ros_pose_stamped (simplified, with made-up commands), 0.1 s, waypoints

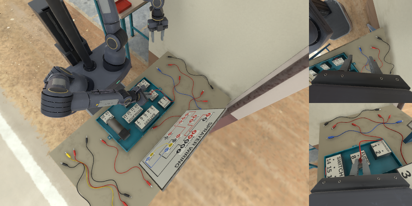R 419 125 68, 19 71 -68, 97 -26 0, 10. L 232 387 219, 17 -11 -98, 50 87 -1, 50. Base. Camera 689 -186 946, -22 31 -93, 73 68 5
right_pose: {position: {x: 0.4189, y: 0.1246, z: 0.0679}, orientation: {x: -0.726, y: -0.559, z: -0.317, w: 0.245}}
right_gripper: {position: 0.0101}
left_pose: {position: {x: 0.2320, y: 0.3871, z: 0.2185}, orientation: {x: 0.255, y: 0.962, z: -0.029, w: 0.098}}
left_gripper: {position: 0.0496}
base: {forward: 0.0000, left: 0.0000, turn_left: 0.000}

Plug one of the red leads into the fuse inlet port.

right_pose: {position: {x: 0.4192, y: 0.1241, z: 0.0652}, orientation: {x: -0.727, y: -0.559, z: -0.316, w: 0.244}}
right_gripper: {position: 0.0004}
left_pose: {position: {x: 0.2320, y: 0.3877, z: 0.2181}, orientation: {x: 0.255, y: 0.962, z: -0.028, w: 0.098}}
base: {forward: 0.0006, left: -0.0001, turn_left: 0.000}
